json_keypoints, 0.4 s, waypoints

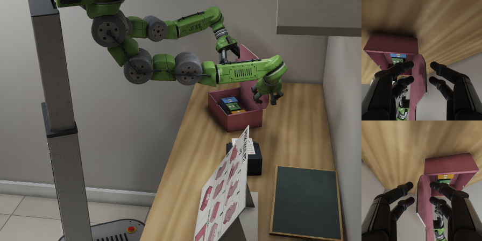R 689 -164 1023, 22 61 -76, -97 22 -10, 34, tips 18 -25 147, 18 25 147, -18 25 147, -18 -24 147. L 696 157 1024, 20 -62 -76, 98 20 10, 33, tips 18 25 147, 18 -24 146, -18 -25 147, -18 25 147. Base. Camera -163 -1822 1931, 25 84 -48, 95 -30 -3
{"right": {"points": [663.0, -237.0, 1114.6, 715.0, -169.5, 1025.9, 663.0, -157.7, 1020.5], "thumb": [18.5, -24.7, 146.9], "index": [18.4, 24.9, 146.6], "middle": [-18.4, 24.7, 146.6], "ring": [-18.4, -24.4, 146.6]}, "left": {"points": [671.8, 231.4, 1114.7, 722.0, 162.2, 1026.4, 670.1, 151.7, 1021.1], "thumb": [18.3, 24.8, 146.6], "index": [18.4, -24.4, 146.4], "middle": [-18.4, -24.6, 146.7], "ring": [-18.4, 24.6, 146.8]}, "base": [0.0, 0.0, 0.000]}

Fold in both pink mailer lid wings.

{"right": {"points": [663.9, -237.0, 1114.6, 712.5, -168.8, 1025.6, 667.4, -158.6, 1020.9], "thumb": [18.5, -18.7, 146.9], "index": [18.4, 19.9, 146.6], "middle": [-18.4, 19.7, 146.6], "ring": [-18.4, -19.4, 146.6]}, "left": {"points": [672.7, 231.0, 1114.6, 719.7, 161.2, 1026.0, 674.1, 152.0, 1021.4], "thumb": [18.2, 19.8, 146.6], "index": [18.4, -19.4, 146.4], "middle": [-18.4, -19.6, 146.7], "ring": [-18.4, 19.6, 146.8]}, "base": [-0.1, -0.1, 0.000]}
